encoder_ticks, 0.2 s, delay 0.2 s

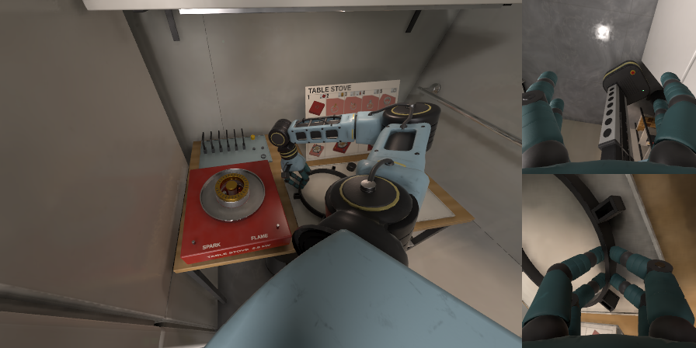R joints 70 95 -91 110 83 -95 -2, 266 -491 875, -40 -14 -91, 86 29 -43, 0, tips 18 -8 130, 19 7 130, -19 7 129, -19 -8 131. L joints 76 142 -46 133 -61 109 -34, 156 458 1133, -5 7 -100, 83 -55 -8, 112, tips 19 66 131, 19 -66 131, -19 -66 131, -19 66 131. Torso joints 695. Base. Head -50 47. Camera 102 -62 1395, 44 -52 -74, -76 -64 0
2846,3131,1013,3302,2994,966,2022,0,18,-8,130,19,7,130,-19,7,129,-19,-8,131,2916,3661,1521,3560,1352,3290,1656,112,19,66,131,19,-66,131,-19,-66,131,-19,66,131,695,0,0,2048,1481,2587

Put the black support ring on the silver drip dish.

2853,3133,1023,3307,2999,944,2023,0,19,26,103,19,-37,86,-19,-36,87,-19,37,83,2916,3661,1520,3560,1351,3290,1655,112,19,66,131,19,-66,131,-19,-66,131,-19,66,131,695,0,0,2048,1480,2587
